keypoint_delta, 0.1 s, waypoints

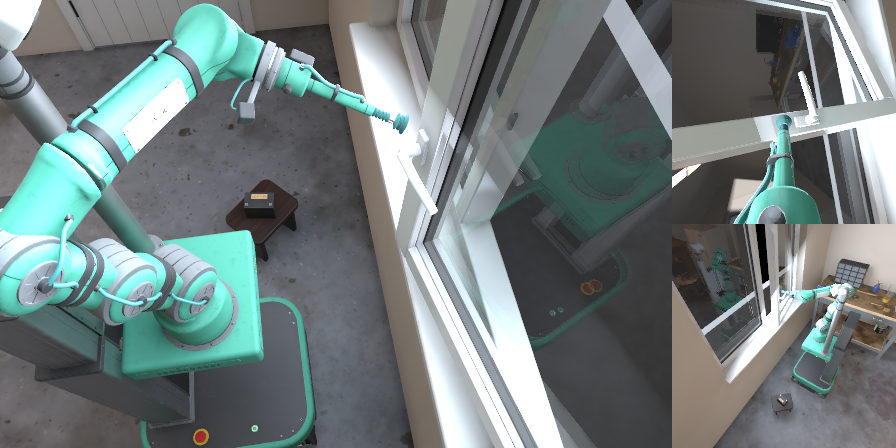R 105 636 507, 92 34 -20, -36 93 -6, 40. Camera 1980, 0 88 47, 100 0 0

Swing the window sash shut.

R524499508499503499498503500
